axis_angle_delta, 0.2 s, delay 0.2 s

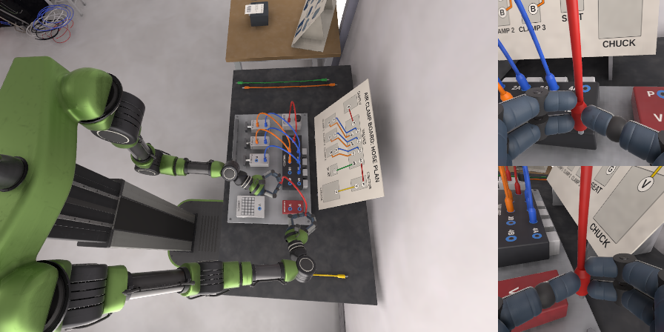R 642 57 931, 38 87 -32, 92 -32 22, 4, tips 0 -9 127, 12 12 131, -12 12 132. L 539 186 928, 92 20 -33, 13 -97 -22, 4, tips 0 9 128, 12 -12 131, -12 -12 132. Base. Camera 531 -116 2014, -12 33 -94, 99 5 -11

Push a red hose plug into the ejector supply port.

right position: -2.0 2.6 -0.8; rotation: 0.52 0.57 -0.64 9.0; gripper: 0.0; thumb: 0.0 0.7 -0.4; index: 0.0 -0.9 -0.5; middle: 0.0 -1.0 -0.6
left position: 8.0 0.9 0.5; rotation: -0.39 -0.88 0.25 6.5; gripper: 0.0; thumb: 0.0 -1.0 -0.6; index: 0.0 0.9 -0.6; middle: 0.0 1.3 -0.8
base: 0.0 0.0 0.0
